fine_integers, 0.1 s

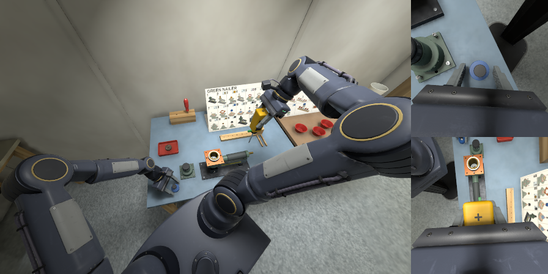R 192 -478 1165, 20 36 -91, 87 -49 -1, 42. L 312 -71 828, -43 -25 -87, -51 86 0, 58. Base. Head -41 53. Camera 28 -50 1589, 46 -39 -80, -65 -76 0
19228,-47765,116538,-24803,-14532,-5313,4183,31234,-7134,82805,7025,-25373,1848,5833,0,0,0,-7069,9252

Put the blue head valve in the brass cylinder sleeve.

19225,-47765,116626,-24801,-14533,-5316,3184,31215,-7126,82375,7032,-25384,1851,5833,5,0,-2,-7066,9251
